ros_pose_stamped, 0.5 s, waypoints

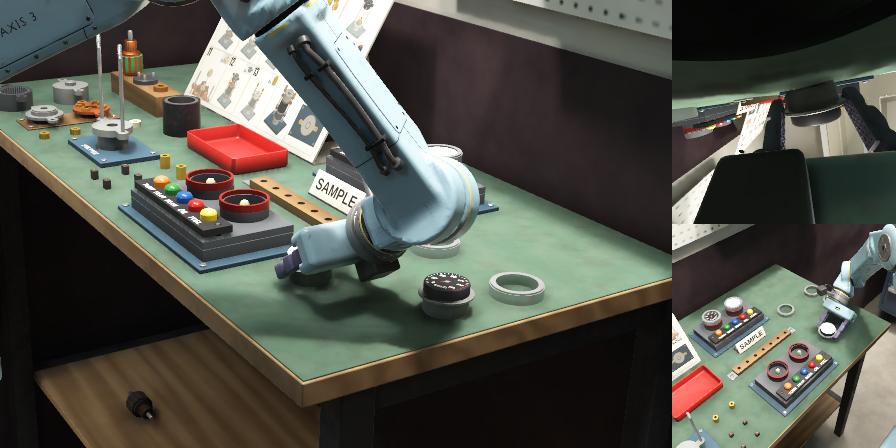R 521 -210 22, 0 80 -60, -100 0 0, 57. Camera -102 -1146 496, 52 78 -36, 84 -55 3
pose: {position: {x: 0.5212, y: -0.2095, z: 0.0223}, orientation: {x: -0.633, y: 0.632, z: 0.316, w: 0.315}}
gripper: {position: 0.0569}

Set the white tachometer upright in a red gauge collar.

pose: {position: {x: 0.5234, y: -0.2091, z: 0.0224}, orientation: {x: -0.633, y: 0.632, z: 0.316, w: 0.314}}
gripper: {position: 0.0705}
